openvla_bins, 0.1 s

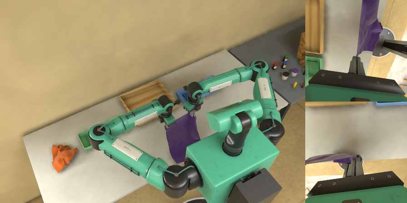R 235 73 1660, 4 64 76, 79 -49 37, 3. L 85 138 1611, 10 60 79, 50 66 -57, 2. Base. Camera 1566, -2 -64 -77

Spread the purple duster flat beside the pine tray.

125 127 137 128 128 128 0 125 128 137 128 128 129 0 128 128 128
